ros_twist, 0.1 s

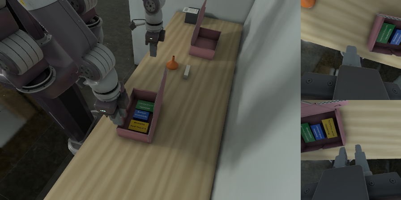R 373 -236 248, 8 0 -100, 1 -100 0, 21. L 391 139 223, 0 0 -100, 1 -100 0, 0. Base. Camera 540 -480 714, -15 58 -80, 97 26 0

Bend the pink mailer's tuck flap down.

right_twist: {linear: {x: 0.096, y: 0.164, z: 0.107}, angular: {x: -0.01, y: -0.20, z: -0.01}}
right_gripper: {position: 0.010}
left_twist: {linear: {x: 0.178, y: -0.062, z: -0.083}, angular: {x: 0.00, y: 0.00, z: 0.00}}
left_gripper: {position: 0.000}
cmd_vel: {linear: {x: 0.000, y: 0.000}, angular: {z: 0.00}}
